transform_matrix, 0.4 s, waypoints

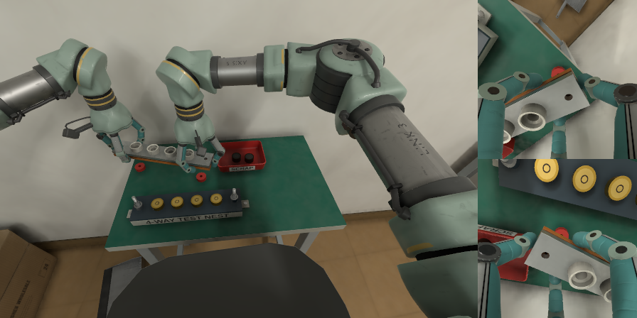R 502 38 94, 0 -1 -100, 33 95 -1, 50, tips 0 -36 147, 29 13 146, -28 13 146. L 571 241 94, 1 1 -100, 32 95 1, 50, tips 0 36 147, 29 -13 146, -29 -13 146. Base. Camera 107 -9 502, 68 -10 -72, -14 -99 0
right matrix: -0.945 0.326 -0.005 0.502 0.326 0.945 -0.012 0.038 0.001 -0.013 -1.000 0.094; gripper: 0.050; thumb: 0.000 -0.036 0.147; index: 0.029 0.013 0.146; middle: -0.028 0.013 0.146
left matrix: -0.947 0.321 0.008 0.571 0.321 0.947 0.009 0.241 -0.005 0.011 -1.000 0.094; gripper: 0.050; thumb: 0.000 0.036 0.147; index: 0.029 -0.013 0.146; middle: -0.029 -0.013 0.146
base: 0.000 0.000 0.000

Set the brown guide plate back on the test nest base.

right matrix: -0.998 0.055 0.001 0.414 0.055 0.998 -0.002 -0.018 -0.002 -0.002 -1.000 0.101; gripper: 0.035; thumb: 0.000 -0.022 0.143; index: 0.016 0.011 0.142; middle: -0.015 0.010 0.142
left matrix: -0.999 0.054 0.004 0.424 0.054 0.999 0.003 0.186 -0.004 0.003 -1.000 0.102; gripper: 0.034; thumb: 0.000 0.021 0.143; index: 0.016 -0.011 0.142; middle: -0.016 -0.010 0.142
